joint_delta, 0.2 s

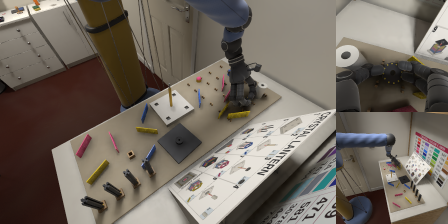R joints 85 18 -124 85 -52 -40 -106, 924 -112 913, 58 -20 -79, -16 -98 12, 36, tips 0 -30 159, 15 23 159, -15 34 162. Torso joints 935. Base. Camera 952 -676 1472, -41 45 -79, 80 60 -7

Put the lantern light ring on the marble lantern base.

R520510512526473504515486t500503498i500502500m500492498 B500500500
